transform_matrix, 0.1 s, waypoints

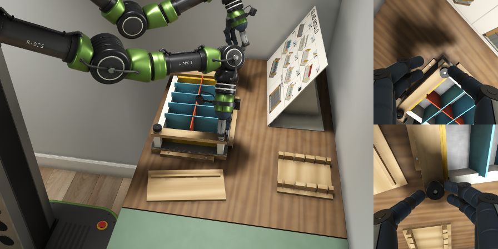R 665 46 964, 0 7 -100, 1 100 7, 30, tips 0 -25 145, 12 21 145, -12 24 146. L 669 442 1037, 7 11 -99, 64 -77 -4, 36, tips 0 27 145, 12 -26 146, -12 -26 147. Base. Camera 737 -955 1833, -14 75 -64, 98 18 0
right matrix: -1.000 0.008 0.004 0.665 0.008 0.997 0.075 0.046 -0.004 0.075 -0.997 0.964; gripper: 0.030; thumb: 0.000 -0.025 0.145; index: 0.012 0.021 0.145; middle: -0.012 0.024 0.146
left matrix: 0.769 0.636 0.074 0.669 0.627 -0.771 0.113 0.442 0.129 -0.041 -0.991 1.037; gripper: 0.036; thumb: 0.000 0.027 0.145; index: 0.012 -0.026 0.146; middle: -0.012 -0.026 0.147
base: 0.000 0.000 0.000

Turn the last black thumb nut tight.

right matrix: -1.000 0.006 0.003 0.669 0.007 0.997 0.074 0.033 -0.002 0.074 -0.997 1.000; gripper: 0.037; thumb: 0.000 -0.028 0.146; index: 0.012 0.027 0.146; middle: -0.012 0.026 0.146
left matrix: 0.765 0.638 0.086 0.669 0.627 -0.769 0.123 0.448 0.145 -0.041 -0.989 1.043; thumb: 0.000 0.026 0.145; middle: -0.012 -0.027 0.146
base: -0.001 0.000 0.001
